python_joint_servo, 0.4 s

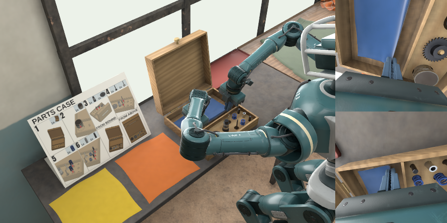R joints 105 2 -108 93 -84 72 -1, 422 64 830, 15 0 -99, -99 1 -15, 3. L joints 117 62 -123 117 -90 70 -38, 430 279 834, 15 0 -99, -99 2 -15, 3. Torso joints 272. Base. Camera -287 971 1907, 57 -44 -69, -65 -76 -5
right.servo_j([1.837, 0.034, -1.889, 1.617, -1.463, 1.256, -0.016])
right.gripper.move(0.003)
left.servo_j([2.036, 1.077, -2.154, 2.046, -1.575, 1.230, -0.669])
left.gripper.move(0.003)
torso.move(0.272)
base.move(0.000, 0.000, 0.000)

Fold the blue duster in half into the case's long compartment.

right.servo_j([1.826, 0.036, -1.890, 1.615, -1.456, 1.255, -0.022])
right.gripper.move(0.006)
left.servo_j([2.030, 1.077, -2.157, 2.051, -1.578, 1.229, -0.664])
left.gripper.move(0.006)
